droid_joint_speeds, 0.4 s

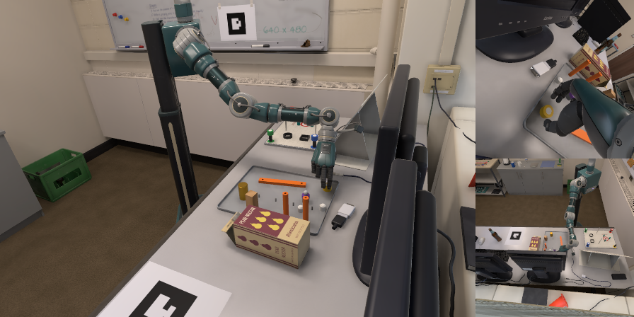R joints 37 33 1 45 -12 -89 93, 505 -593 779, -1 0 -100, -42 -91 0, 46, tips 15 16 124, 23 78 125, 6 77 125, -10 40 66, -22 39 60. Torso joints 726. Base. Camera 174 -1490 1420, 2 87 -49, 99 -8 -10

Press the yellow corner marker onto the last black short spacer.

[0.02, -0.02, -0.01, -0.11, -0.02, 0.09, 0.04, 0.61, 0.000, 0.012, 0.000, 0.000, -0.012, 0.000, 0.000, -0.010, 0.000, 0.000, 0.000, 0.000, 0.000, 0.000, 0.000, 0.000, 0.000, 0.000, 0.000]
